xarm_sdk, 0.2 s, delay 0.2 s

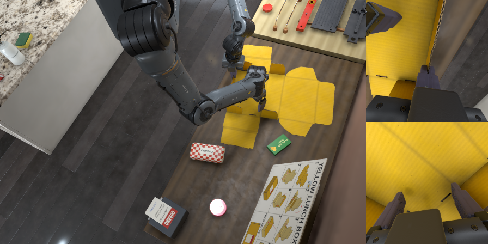R 337 -43 839, -1 1 -100, 59 -81 -1, 94. L 254 94 869, 0 0 -100, -97 24 0, 2. Base. Camera 230 -734 2015, -17 45 -88, 98 3 -17
right.set_servo_cartesian([337.2, -43.5, 839.0, -179.3, 0.2, 35.8])
right.set_gripper_position(850)
left.set_servo_cartesian([254.3, 93.5, 869.3, 180.0, -0.1, -104.1])
left.set_gripper_position(22)
base.move(0.0, 0.0, 0.0)

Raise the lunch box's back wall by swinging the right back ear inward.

right.set_servo_cartesian([385.6, -62.2, 845.5, -178.4, 0.2, 52.3])
left.set_servo_cartesian([254.4, 94.9, 860.3, 180.2, 0.0, -103.7])
left.set_gripper_position(3)
